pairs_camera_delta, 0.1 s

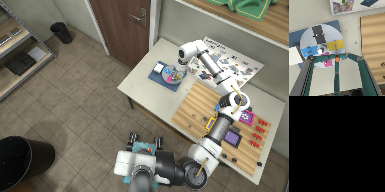R 246 -135 971, 3 40 92, 25 89 -39, 13, tips 0 -11 199, 11 6 200, -13 7 199. Base. Camera 958, 0 -36 -93

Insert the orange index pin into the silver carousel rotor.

position x=+0 y=+2 z=+6 grip=-12 thumb thumb_x=+0 thumb_y=+9 thumb_z=-3 index index_x=-15 index_y=-7 index_z=-6 middle middle_x=+14 middle_y=-8 middle_z=-6 | base forward=+0 left=+0 turn_left=+0.0
